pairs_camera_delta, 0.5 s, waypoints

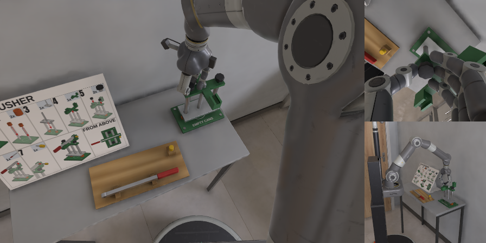R 25 -123 734, -7 49 87, 46 -76 46, 27, tips 0 -25 176, 30 16 176, 0 26 179, -30 17 176. Base. Camera 804, 7 -49 -87

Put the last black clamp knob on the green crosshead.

position x=-1 y=-1 z=+3 rotation rx=-4.0 ry=+29.8 rz=+53.4 grip=-15 thumb thumb_x=+0 thumb_y=+9 thumb_z=-3 index index_x=+0 index_y=+0 index_z=+0 middle middle_x=+0 middle_y=-14 middle_z=-4 ring ring_x=+0 ring_y=+0 ring_z=+0
